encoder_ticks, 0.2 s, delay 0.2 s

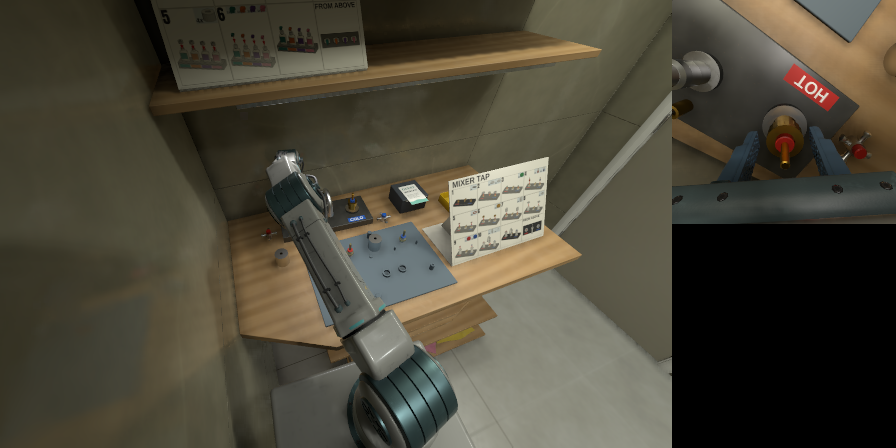R joints -17 69 -29 51 30 66 132, 748 63 80, 0 0 -100, -65 76 0, 54. Torso joints 609. Base. Head -17 46. Camera 1 127 771, 67 -20 -72, -29 -96 0
1856,2830,1714,2631,2391,2800,3549,54,609,0,0,2048,1857,2571

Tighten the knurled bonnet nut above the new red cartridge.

1860,2830,1726,2630,2378,2798,3352,54,609,0,0,2048,1857,2571
